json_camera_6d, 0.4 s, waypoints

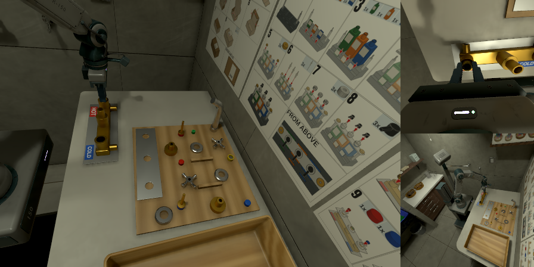R -357 -136 719, -19 69 70, 28 72 -64, 23. Base. Camera 1432, 19 -69 -70
{"arm": {"position": [-0.357, -0.136, 0.719], "rotation": [0.940, -0.076, 0.332, 0.282, 0.719, -0.635], "gripper": 0.023}, "base": [0.000, 0.000, 0.000]}

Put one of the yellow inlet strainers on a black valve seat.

{"arm": {"position": [-0.357, -0.136, 0.720], "rotation": [0.940, -0.076, 0.331, 0.282, 0.719, -0.635], "gripper": 0.034}, "base": [0.000, 0.000, 0.000]}
